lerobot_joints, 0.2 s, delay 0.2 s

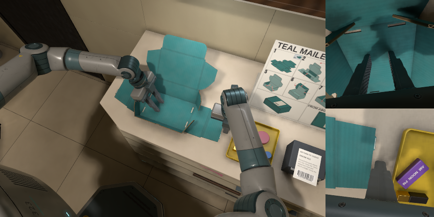R joints 59 30 -70 79 60 -89 30, 671 -230 17, 2 -6 -100, 25 -97 7, 0. L joints 58 34 -80 96 69 -63 164, 598 75 18, 9 -36 -93, 97 24 0, 36. Torso joints 831. Base. Camera 282 -291 934, 31 33 -89, 61 -79 -9
{"right_j1.pos": 58.6, "right_j2.pos": 30.1, "right_j3.pos": -70.1, "right_j4.pos": 78.7, "right_j5.pos": 59.8, "right_j6.pos": -89.3, "right_j7.pos": 30.1, "right_grip.pos": 0, "left_j1.pos": 58.3, "left_j2.pos": 33.6, "left_j3.pos": -80.3, "left_j4.pos": 96.5, "left_j5.pos": 68.9, "left_j6.pos": -63.4, "left_j7.pos": 164.3, "left_grip.pos": 28, "t1.pos": 831.1, "forward.pos": 0.0, "left.pos": 0.0, "turn_left.pos": 0.0}

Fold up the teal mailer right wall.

{"right_j1.pos": 58.2, "right_j2.pos": 28.9, "right_j3.pos": -70.3, "right_j4.pos": 78.5, "right_j5.pos": 59.2, "right_j6.pos": -89.3, "right_j7.pos": 31.1, "right_grip.pos": 0, "left_j1.pos": 57.4, "left_j2.pos": 32.9, "left_j3.pos": -80.8, "left_j4.pos": 94.8, "left_j5.pos": 68.3, "left_j6.pos": -62.4, "left_j7.pos": 163.6, "left_grip.pos": 28, "t1.pos": 829.8, "forward.pos": -0.1, "left.pos": 0.1, "turn_left.pos": 0.0}
